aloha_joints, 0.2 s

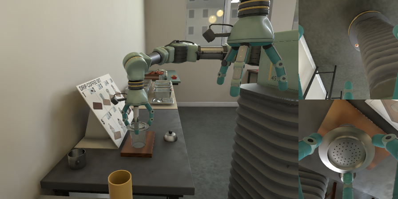R joints 94 20 -103 65 -111 97 -65, 616 -141 103, 0 0 -100, -17 -99 0, 86, tips 0 -54 147, 43 24 146, -44 24 147. L joints 115 39 -87 119 -104 119 -38, 385 158 306, 0 0 -100, 18 -98 0, 142, tips 0 82 147, 71 -41 147, -71 -41 147. Torso joints 344. Base. Camera 684 547 386, -16 -95 -25, -98 17 -2
[2.011, 0.687, -1.518, 2.075, -1.822, 2.084, -0.671, 1.00, 0.000, 0.082, 0.147, 0.071, -0.041, 0.147, -0.071, -0.041, 0.147, 1.633, 0.342, -1.800, 1.133, -1.941, 1.690, -1.140, 0.61, 0.000, -0.054, 0.147, 0.043, 0.024, 0.146, -0.044, 0.024, 0.147, 0.344, 0.000, 0.000, 0.000]

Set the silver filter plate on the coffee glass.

[2.011, 0.687, -1.518, 2.075, -1.822, 2.084, -0.671, 1.00, 0.000, 0.082, 0.147, 0.071, -0.041, 0.147, -0.071, -0.041, 0.147, 1.635, 0.341, -1.800, 1.132, -1.941, 1.692, -1.141, 0.61, 0.000, -0.055, 0.147, 0.044, 0.025, 0.147, -0.045, 0.025, 0.147, 0.344, 0.000, 0.000, 0.000]
